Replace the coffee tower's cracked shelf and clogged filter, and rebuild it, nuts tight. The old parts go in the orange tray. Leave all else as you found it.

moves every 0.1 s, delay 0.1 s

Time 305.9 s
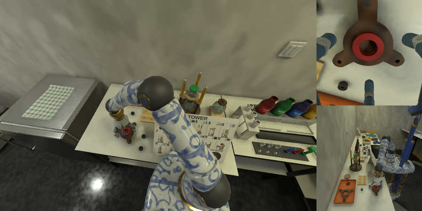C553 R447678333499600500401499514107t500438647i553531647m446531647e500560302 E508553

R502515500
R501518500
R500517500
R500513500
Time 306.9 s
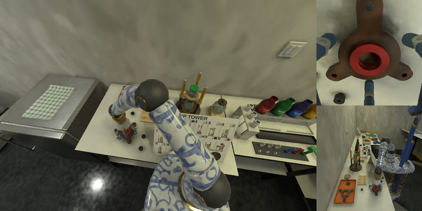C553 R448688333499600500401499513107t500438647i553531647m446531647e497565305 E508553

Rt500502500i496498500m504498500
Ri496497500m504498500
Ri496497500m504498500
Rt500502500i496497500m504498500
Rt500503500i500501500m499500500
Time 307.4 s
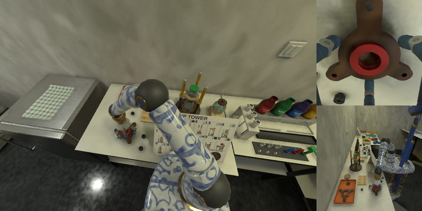C553 R448688333499600500401499513095t500444647i548527647m452528647e497565305 E508553

Rt500499500i500501500m499500500
Rt500507500i489494499m511494499
Rt500516499i477486497m524486497
Rt500524497i469482493m531482493
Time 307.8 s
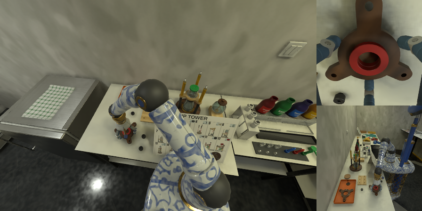C553 R448688333499600500401499513092t500445647i546527647m453527647e497565305 E508553

hold
Rt500524496
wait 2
R500494500m529482493
R500487500
R501481500
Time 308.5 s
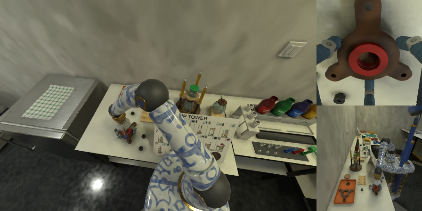C553 R448687333499600500401499513089t500447647i545526647m454527647e497565304 E508553

R501476500
R501469501e508483489
R503462502500499500500e511481487
R506455506500498499500e516480489
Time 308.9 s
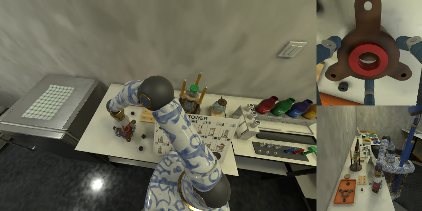C553 R448677333499600500401499513089t500447647i545526647m454527647e500559301 E508553

R510451512500498499500
R513450516i471484493m528481493
R516452519500498500500
R520455522
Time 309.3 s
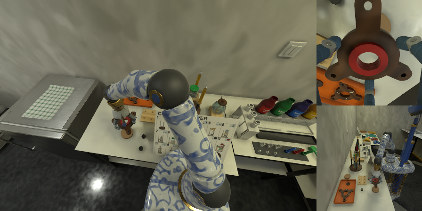C553 R452657338500600500401500511089t500447647i545526647m454527647e508550297 E508553

R523457524500498500500
R526459525
R529462526500498499500
R532465526
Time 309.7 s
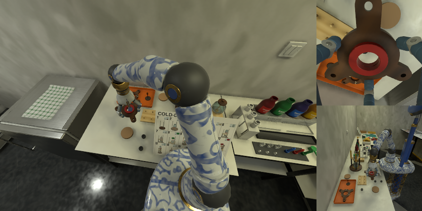C553 R460641346499600501400499508089t500447647i545526647m454526647e517545295 E508553

R533466527500498500500
R536469527
R538471526500498499500
R540472525
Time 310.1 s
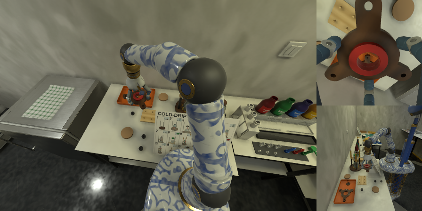C553 R475624359499600500400499506089t500447647i544526647m454526647e524543295 E508553

R540474524500499500500
R542476523500498500500
R544478522
R546480521500498499500
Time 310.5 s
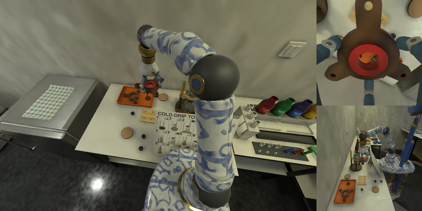C553 R490614368499600500400499504089t500447647i544526647m454526647e531542297 E508553

R547482520
R549484518500499500500
R550486516500498500500
R551488513
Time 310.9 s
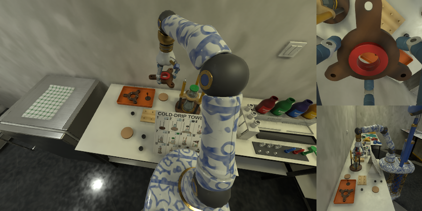C553 R512606378499600500400499501089t500447647i544526647m454526647e537543299 E508553

R552490512501499499500
R553494510501498499500
R554497508
R553502505500499500500
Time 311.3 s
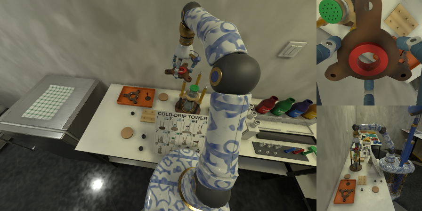C553 R532602382499600501400499499089t500447647i544526647m454526647e544544301 E508553

R550507502500498500500
R541512500
R530516499
R517517499
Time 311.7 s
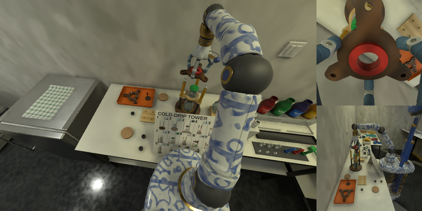C553 R555604384499600500400499496089t500447647i544526647m454526647e551546302 E508553

R507514499500499499500
R502507500i472483493m528480493
R500502500
hold
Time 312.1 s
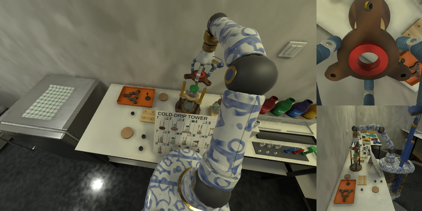C553 R560610384500600500400500495089t500446647i544526647m454526647e553546302 E508553

hold
hold
R498501499
R497502499
R497503499
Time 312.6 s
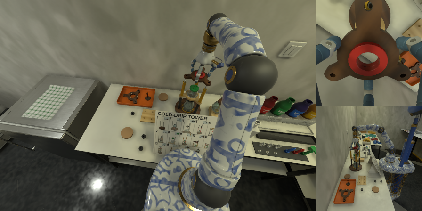C553 R559610384500600500400500495089t500446647i544526647m453525647e553545302 E508553

R499505499
R500505500
R500503500
R500503500
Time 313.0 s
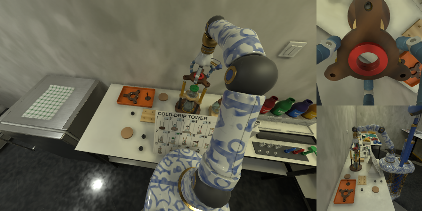C553 R559612383500600500400500495089t500446647i544526647m453525647e553545302 E508553

R500503500
R500504500i473483493m529482493
R500505500
R500506500
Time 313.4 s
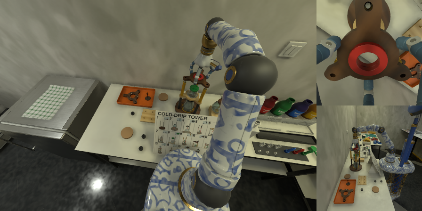C553 R559614384500600500400500495089t500446647i544526647m453525647e553545302 E508553

R500506500
R500505500
R500505499
R500506499
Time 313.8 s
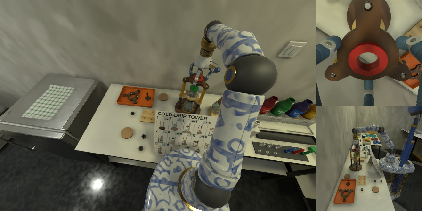C553 R559616384500600500400500495089t500446647i545525647m454526647e553546302 E508553

R500499500
R500498500
hold
hold
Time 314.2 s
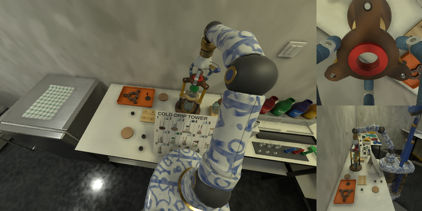C553 R559617384500600501400500495089t500446646i545525646m454526646e553545302 E508553

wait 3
R500501500
R500502500499499501500
R500504500m528481494
R500506500
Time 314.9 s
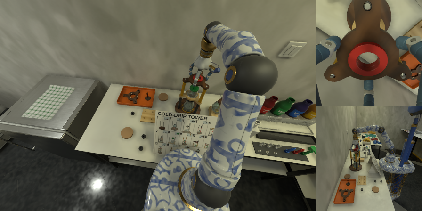C553 R559617384500600501400500494089t500446646i545525647m454526646e553546302 E508553

R500507500
R500500501500500500500
R500498501499500500500
hold
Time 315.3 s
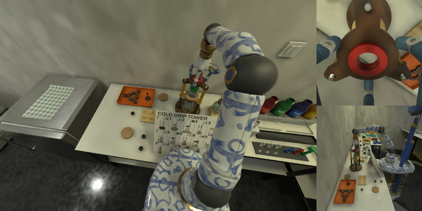C553 R559618384500600501400500494089t500446646i544525646m453525647e553545301 E508553

R500499500
hold
hold
R500499500
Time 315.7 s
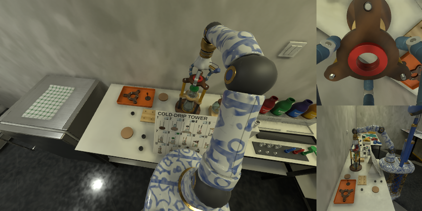C553 R559617384500600500400500494089t500446646i544525646m453525647e553546302 E508553

R500495500499500501500
R500491500
R500488499
R500487499
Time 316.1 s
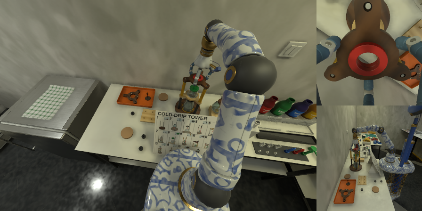C553 R559615383499600499400499494089t500446646i544525646m453526647e553546302 E508553

R500487499
R500489500
R500494500
hold
